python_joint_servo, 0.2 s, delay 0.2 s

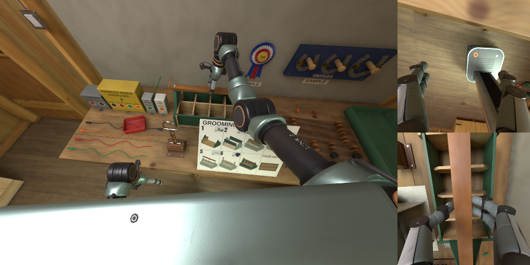R joints 60 -10 44 3 -100 19, 682 -106 230, 5 15 -99, 99 -17 2, 30, tips 0 -25 145, 12 22 147, -12 22 147. L joints -31 6 128 5 -96 94, 251 255 29, 0 0 -100, 0 -100 0, 126, tips 0 75 145, 12 -74 147, -12 -74 147. Torso joints 837. Base. Camera 120 -4 742, 50 -3 -87, -6 -100 0
right.servo_j([1.043, -0.171, 0.775, 0.056, -1.753, 0.327])
right.gripper.move(0.030)
right.move_thumb(0.000, -0.025, 0.145)
right.move_index(0.012, 0.022, 0.147)
right.move_middle(-0.012, 0.022, 0.147)
left.servo_j([-0.538, 0.107, 2.227, 0.090, -1.684, 1.635])
left.gripper.move(0.126)
left.move_thumb(0.000, 0.075, 0.145)
left.move_index(0.012, -0.074, 0.147)
left.move_middle(-0.012, -0.074, 0.147)
torso.move(0.837)
base.move(0.000, 0.000, 0.000)

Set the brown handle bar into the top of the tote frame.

right.servo_j([1.099, -0.126, 0.795, 0.086, -1.847, 0.239])
right.gripper.move(0.055)
right.move_thumb(0.000, -0.038, 0.145)
right.move_index(0.012, 0.035, 0.147)
right.move_middle(-0.012, 0.036, 0.147)
left.servo_j([-0.537, 0.103, 2.227, 0.086, -1.685, 1.633])
